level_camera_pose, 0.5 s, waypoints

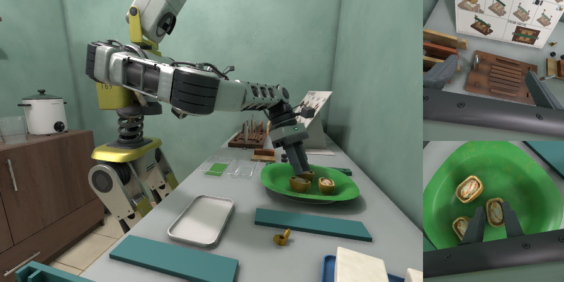R 243 209 545, 29 89 -35, -77 0 -64, 29. L 158 28 1225, 73 65 -22, -28 -1 -96, 110. Base. Camera 275, 0 23 97, 100 1 0
R561552386529589465423500436029 L539507556573565478472499404110 B500500500

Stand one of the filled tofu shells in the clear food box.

R571546385539591484461500408066
